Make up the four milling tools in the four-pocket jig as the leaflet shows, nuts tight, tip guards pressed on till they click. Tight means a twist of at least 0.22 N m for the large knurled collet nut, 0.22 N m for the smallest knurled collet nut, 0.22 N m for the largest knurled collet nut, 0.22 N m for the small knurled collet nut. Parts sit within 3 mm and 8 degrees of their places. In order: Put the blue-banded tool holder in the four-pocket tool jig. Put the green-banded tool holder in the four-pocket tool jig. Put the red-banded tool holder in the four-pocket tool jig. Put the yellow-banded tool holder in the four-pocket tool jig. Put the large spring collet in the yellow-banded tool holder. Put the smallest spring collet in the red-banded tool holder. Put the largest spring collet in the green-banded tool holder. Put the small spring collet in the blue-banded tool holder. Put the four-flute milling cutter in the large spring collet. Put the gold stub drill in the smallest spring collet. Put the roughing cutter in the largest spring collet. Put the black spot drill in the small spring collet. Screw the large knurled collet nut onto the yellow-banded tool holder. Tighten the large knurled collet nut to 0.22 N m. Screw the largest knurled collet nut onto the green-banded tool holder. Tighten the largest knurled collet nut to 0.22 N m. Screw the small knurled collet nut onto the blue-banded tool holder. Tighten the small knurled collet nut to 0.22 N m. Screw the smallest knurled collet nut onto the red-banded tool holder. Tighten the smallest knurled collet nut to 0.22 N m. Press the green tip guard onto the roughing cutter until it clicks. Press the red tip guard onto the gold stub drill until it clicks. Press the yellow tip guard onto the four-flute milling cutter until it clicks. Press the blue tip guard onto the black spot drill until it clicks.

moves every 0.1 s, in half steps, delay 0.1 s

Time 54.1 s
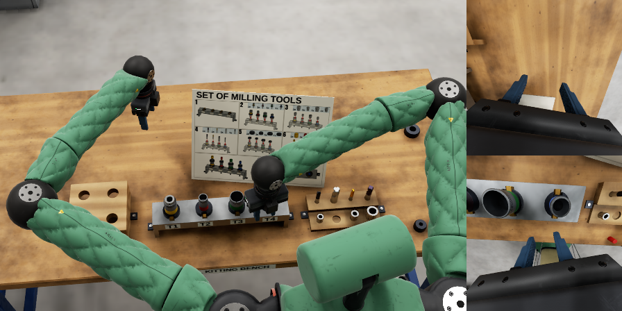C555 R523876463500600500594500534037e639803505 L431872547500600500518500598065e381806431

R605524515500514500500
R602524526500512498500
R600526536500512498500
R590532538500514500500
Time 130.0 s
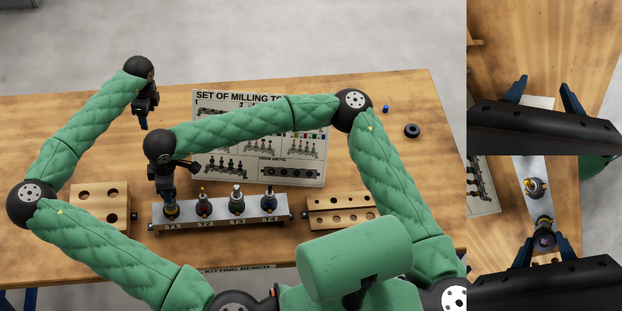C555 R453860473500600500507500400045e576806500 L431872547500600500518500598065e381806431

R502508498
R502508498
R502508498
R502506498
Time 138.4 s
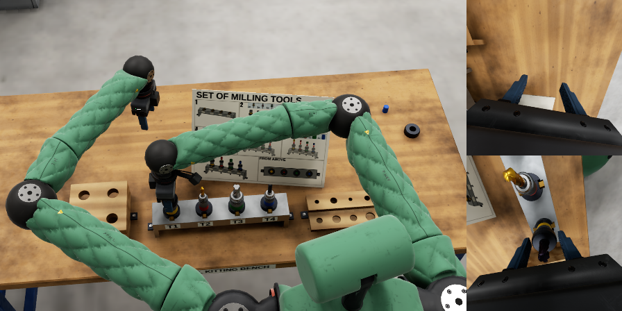C555 R453871472500600500506500400054e576812501 L431872547500600500518500598065e381806431

hold
R502496498500500500460
R502496498500500500460
R502496498500502500460
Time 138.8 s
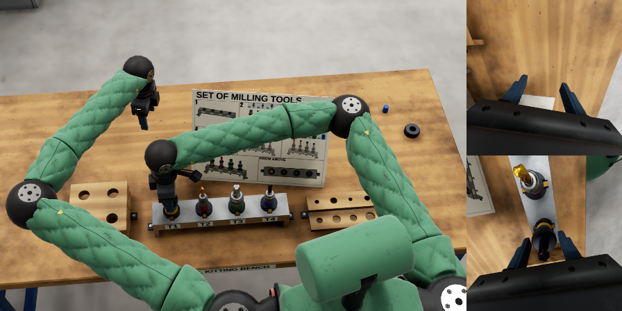C555 R453871472500600500510500401049e576813501 L431872547500600500518500598065e381806431

R504498499500502500490
R504498499500500502490
R504498499500500500490
hold
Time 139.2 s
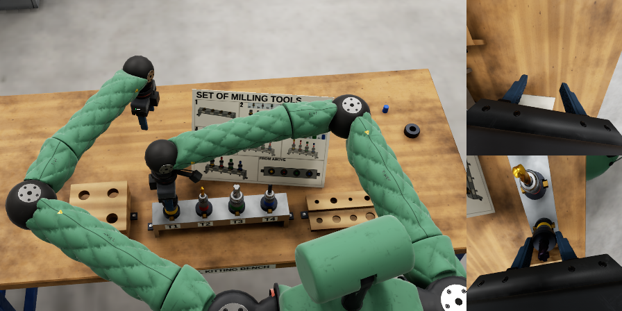C555 R453871472500600500509500400045e576813501 L431872547500600500518500598065e381806431

hold
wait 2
R502498498500546500500
R502498498500592500500e491488496
R502498498500608500500
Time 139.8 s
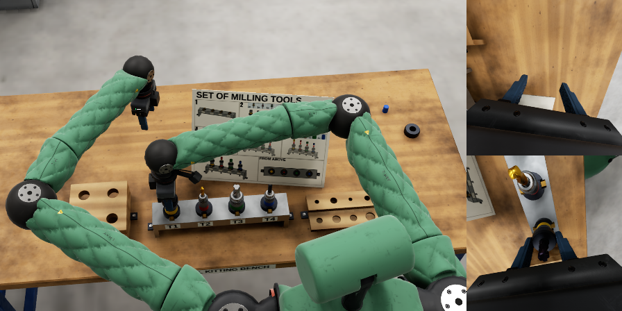C555 R453871472500600500496500400045e576812501 L431872547500600500518500598065e381806431

R504498497500610500500
R504498497500610500500
R504498497500610500500
R502498498500608500500
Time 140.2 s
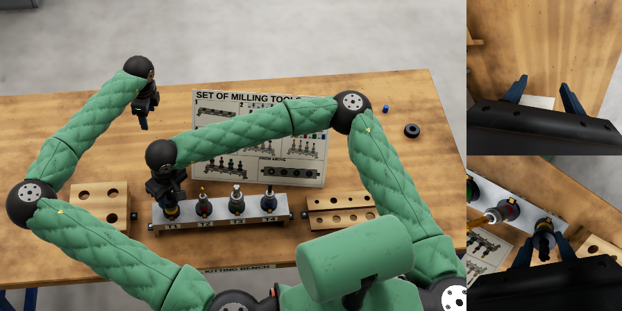C555 R453871473500600500423500436045e576807500 L431872547500600500518500598065e381806431

R502498498500606500500
R502498498500606500500
R502498498500610500500
R502498498500610500500
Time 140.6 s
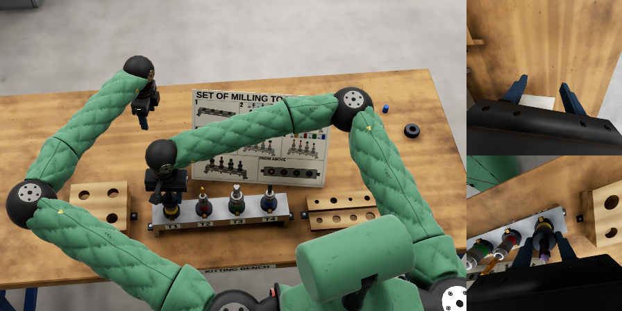C555 R453871473500600500401500513045e576804499 L431872547500600500518500598065e381806431

R502498498500608500500
R502498498502610500500e488476490
R502498498502610500500
R500498498500608500500
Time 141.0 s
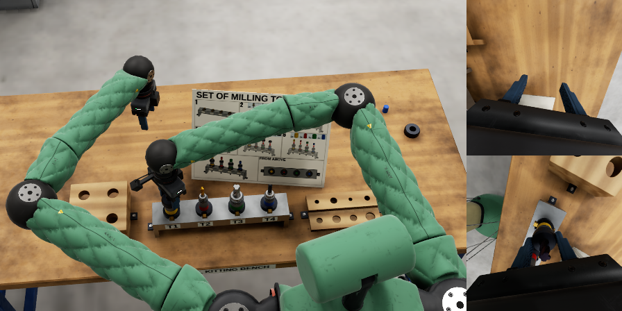C555 R453871473500600500443500582045e575798498 L431872547500600500518500598065e381806431

R500498498500610500500
R502498498500608502500
R502498498500610502500e488474488
R502498498500606500500
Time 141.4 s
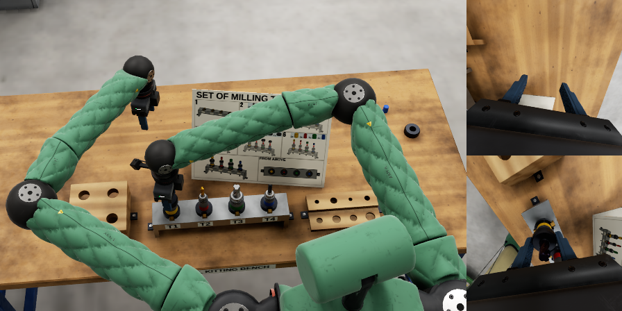C555 R453871472500600500524500597044e575791496 L431872547500600500518500598065e381806431

R502498498500610500500
R502498498500608500500
R502498498500610500500
R502498498500608500500
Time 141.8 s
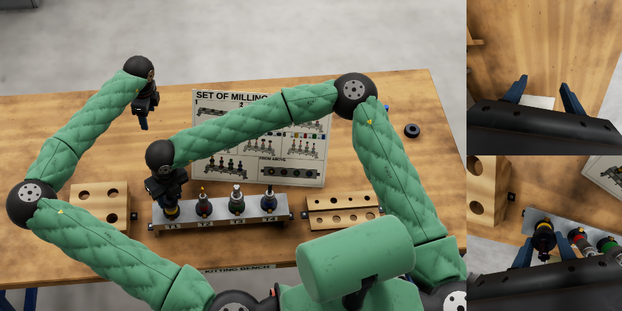C555 R453871472500600500587500549044e573782492 L431872547500600500518500598065e381806431

R502498498500606500500
R502498498500610500500e479464473
R502498498502608500500
R502498498502608500500
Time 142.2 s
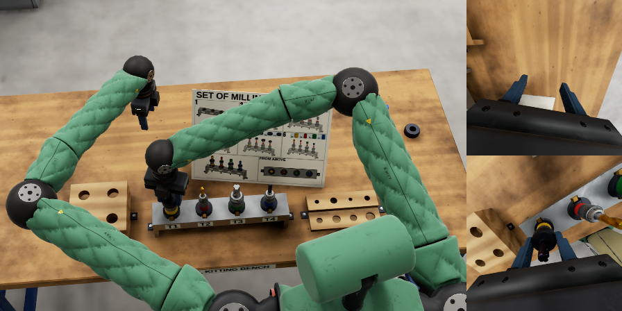C555 R453871472500600499595500467044e571772487 L431872547500600500518500598065e381806431

R502498498500600500510
R502496498500562500500
R502496498502522500500
hold
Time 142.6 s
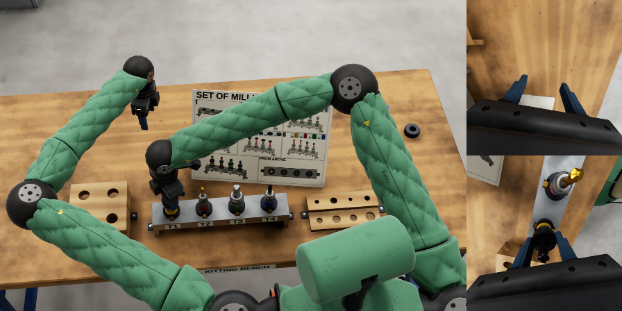C555 R453871472500600500553500415048e569763481 L431872547500600500518500598065e381807431

R502496500500492500500
R504496497500452500500
R504496497500412500500
R502498500500396500500
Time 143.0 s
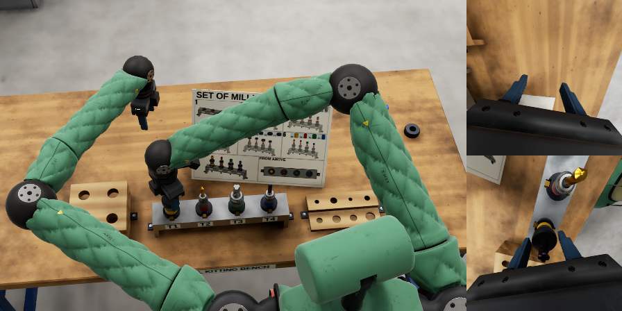C555 R453871472500600500565500424054e569765482 L431872547500600500518500598065e381806431

R502498500500392500500
R502498498500392500500
R502498498500390500500
R502496498502392500500
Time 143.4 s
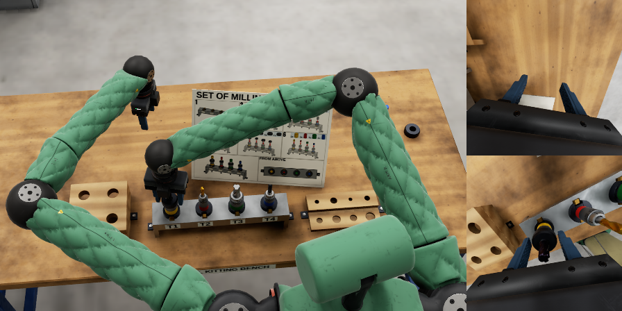C555 R453871473500600500600500495054e572776489 L431872547500600500518500598065e381807431

R504496497502392502500
R502498498500392500500
R502498500500392500500
R502498498500392500500
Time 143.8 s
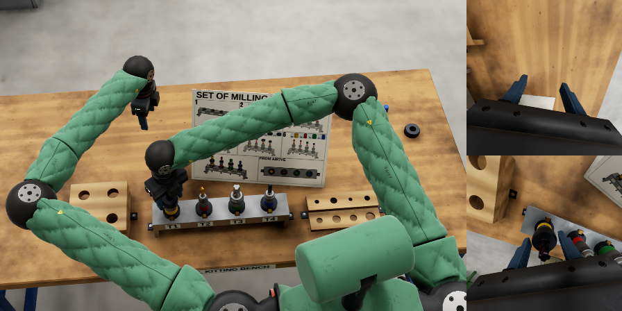C555 R453871472500600500571500571054e574786494 L431872547500600500518500598065e381806431

R504498497500392500500
R504498497500392500500
R502496498500390500500e494542509
R502496498500392500500
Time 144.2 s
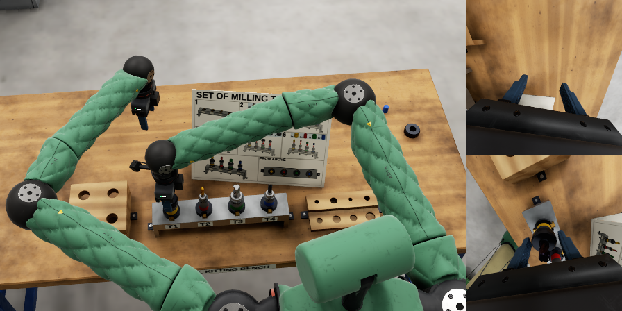C555 R453871473500600500495500600054e575794497 L431872547500600500518500598065e381806431

R502498498500390500500
R502498498500392500500
R502496498500394500500
R504498497500390500500
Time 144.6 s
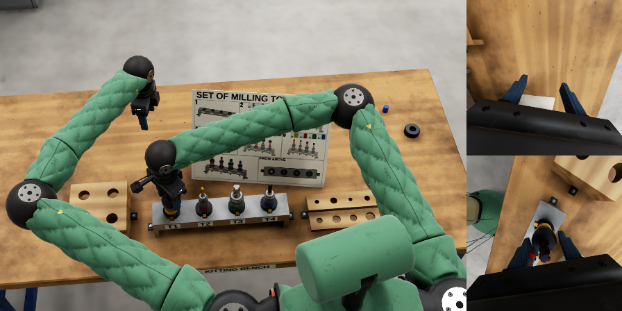C555 R452871473500600500424500564054e576801499 L431872547500600500518500598065e381806431

R502496498500394500500
R502496498500390500500e492526501
R502498498500390500500
R502498498500394500500
